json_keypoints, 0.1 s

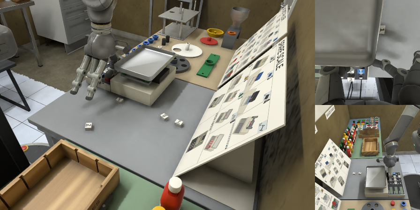R 384 308 45, 1 -3 -100, 8 -100 3, 17, tips 0 -20 153, 30 124 157, 0 20 160, -30 124 157. Camera 847 -178 470, -35 69 -63, 86 50 7
{"arm": {"points": [382.3, 312.2, 164.9, 382.1, 326.7, 44.3, 385.0, 290.1, 45.5], "thumb": [0.0, -19.7, 153.0], "index": [30.3, 124.3, 157.1], "middle": [0.0, 20.3, 159.9], "ring": [-30.3, 124.5, 157.2]}}

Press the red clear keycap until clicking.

{"arm": {"points": [382.8, 310.4, 154.6, 381.5, 325.0, 33.7, 384.9, 283.3, 35.9], "thumb": [0.0, -25.2, 160.5], "middle": [0.0, 20.4, 159.9], "ring": [-30.3, 124.4, 157.3]}}
